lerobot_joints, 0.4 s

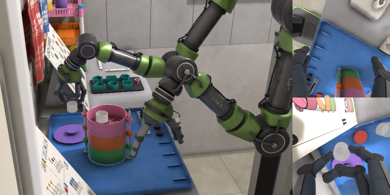R joints -3 26 88 -10 -75 -166, 678 -211 87, 0 0 -100, -98 21 0, 9, tips 0 -25 146, 12 24 148, -12 -22 98. L joints -9 -2 136 -20 -97 -158, 441 198 136, 0 0 -100, 93 37 0, 126, tips 0 79 143, 12 -78 144, -12 -79 144. Torso joints 586. Base. Camera 660 1103 761, -18 -87 -45, -98 19 2
{"right_j1.pos": -2.7, "right_j2.pos": 26.0, "right_j3.pos": 87.9, "right_j4.pos": -9.7, "right_j5.pos": -74.9, "right_j6.pos": -166.1, "right_grip.pos": 7, "right_thumb_x.pos": 0.0, "right_thumb_y.pos": -25.3, "right_thumb_z.pos": 145.6, "right_index_x.pos": 11.5, "right_index_y.pos": 23.8, "right_index_z.pos": 147.9, "right_middle_x.pos": -11.5, "right_middle_y.pos": -22.0, "right_middle_z.pos": 97.7, "left_j1.pos": -9.4, "left_j2.pos": -2.4, "left_j3.pos": 136.0, "left_j4.pos": -19.7, "left_j5.pos": -97.4, "left_j6.pos": -157.6, "left_grip.pos": 100, "left_thumb_x.pos": 0.0, "left_thumb_y.pos": 79.3, "left_thumb_z.pos": 143.2, "left_index_x.pos": 11.5, "left_index_y.pos": -78.1, "left_index_z.pos": 144.1, "left_middle_x.pos": -11.5, "left_middle_y.pos": -78.8, "left_middle_z.pos": 144.4, "t1.pos": 585.8, "forward.pos": 0.0, "left.pos": 0.0, "turn_left.pos": 0.0}

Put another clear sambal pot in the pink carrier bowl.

{"right_j1.pos": -10.2, "right_j2.pos": 28.4, "right_j3.pos": 100.5, "right_j4.pos": -9.3, "right_j5.pos": -89.9, "right_j6.pos": -169.1, "right_grip.pos": 0, "right_thumb_x.pos": 0.0, "right_thumb_y.pos": -21.6, "right_thumb_z.pos": 144.9, "right_index_x.pos": 11.5, "right_index_y.pos": 19.4, "right_index_z.pos": 146.8, "right_middle_x.pos": -11.5, "right_middle_y.pos": -22.2, "right_middle_z.pos": 98.0, "left_j1.pos": -9.4, "left_j2.pos": -2.4, "left_j3.pos": 136.0, "left_j4.pos": -19.7, "left_j5.pos": -97.4, "left_j6.pos": -157.6, "left_grip.pos": 100, "left_thumb_x.pos": 0.0, "left_thumb_y.pos": 79.6, "left_thumb_z.pos": 143.1, "left_index_x.pos": 11.5, "left_index_y.pos": -79.0, "left_index_z.pos": 144.2, "left_middle_x.pos": -11.5, "left_middle_y.pos": -79.0, "left_middle_z.pos": 144.2, "t1.pos": 585.8, "forward.pos": 0.0, "left.pos": 0.0, "turn_left.pos": 0.0}
